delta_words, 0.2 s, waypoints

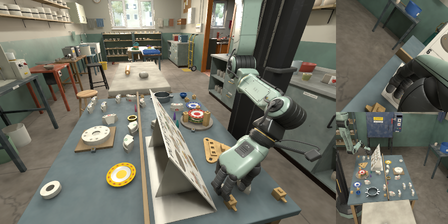R 193 424 286, 0 100 0, -94 0 -34, 44, tips 20 25 149, 31 87 150, 8 88 150, -13 48 80. Base. Camera 501, 0 48 88, 100 1 0

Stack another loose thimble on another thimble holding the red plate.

R down 27 tipaway 0 close 5t500505499i500497499m500498499r500500499 B500500500
